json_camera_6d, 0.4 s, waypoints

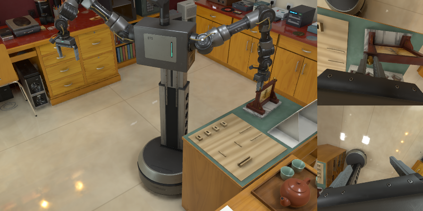R -537 -293 1760, 3 81 59, -92 -20 33, 110. L 691 -120 2016, 3 81 59, 82 -36 45, 18. Base. Camera 1332, -3 -81 -59
{"right": {"position": [-0.537, -0.293, 1.760], "rotation": [-0.385, 0.557, -0.736, -0.922, -0.204, 0.328], "gripper": 0.110}, "left": {"position": [0.691, -0.120, 2.016], "rotation": [-0.577, -0.467, 0.670, 0.816, -0.362, 0.450], "gripper": 0.018}, "base": [0.000, 0.000, 0.000]}

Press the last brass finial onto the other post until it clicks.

{"right": {"position": [-0.537, -0.293, 1.760], "rotation": [-0.385, 0.556, -0.736, -0.922, -0.204, 0.328], "gripper": 0.110}, "left": {"position": [0.691, -0.111, 2.023], "rotation": [-0.577, -0.468, 0.670, 0.816, -0.363, 0.450], "gripper": 0.000}, "base": [0.000, 0.000, 0.000]}
